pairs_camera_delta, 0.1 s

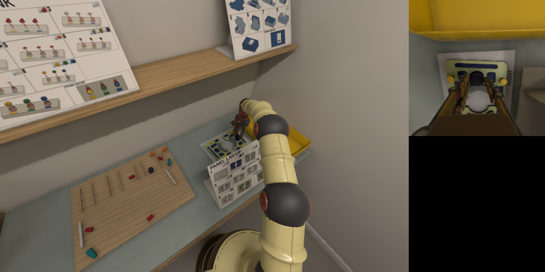R 252 -8 1095, 0 64 77, 54 65 -53, 40. Base. Camera 904, 0 -64 -77

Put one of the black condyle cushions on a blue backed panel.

position x=+0 y=+4 z=+4 grip=-5 | base forward=+0 left=+0 turn_left=+0.0
